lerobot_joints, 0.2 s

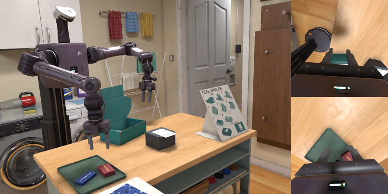R joints 90 51 -112 76 -66 7 4, 537 -354 935, 2 4 -100, 93 38 3, 64. L joints 101 51 -110 97 -74 12 30, 491 239 1020, -4 -13 -99, 96 -28 0, 44. Torso joints 830. Base. Camera 1214 -1204 1366, -44 88 -20, 90 44 -5
{"right_j1.pos": 90.0, "right_j2.pos": 51.3, "right_j3.pos": -112.1, "right_j4.pos": 76.4, "right_j5.pos": -66.4, "right_j6.pos": 6.6, "right_j7.pos": 4.1, "right_grip.pos": 58, "left_j1.pos": 100.6, "left_j2.pos": 51.0, "left_j3.pos": -109.8, "left_j4.pos": 96.9, "left_j5.pos": -73.6, "left_j6.pos": 12.0, "left_j7.pos": 29.9, "left_grip.pos": 40, "t1.pos": 829.9, "forward.pos": 0.0, "left.pos": 0.0, "turn_left.pos": 0.0}

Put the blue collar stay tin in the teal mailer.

{"right_j1.pos": 89.0, "right_j2.pos": 50.1, "right_j3.pos": -114.9, "right_j4.pos": 64.6, "right_j5.pos": -64.9, "right_j6.pos": 10.8, "right_j7.pos": 4.9, "right_grip.pos": 58, "left_j1.pos": 100.6, "left_j2.pos": 51.0, "left_j3.pos": -109.8, "left_j4.pos": 96.9, "left_j5.pos": -73.7, "left_j6.pos": 12.1, "left_j7.pos": 29.8, "left_grip.pos": 40, "t1.pos": 829.9, "forward.pos": 0.0, "left.pos": -0.1, "turn_left.pos": 0.0}
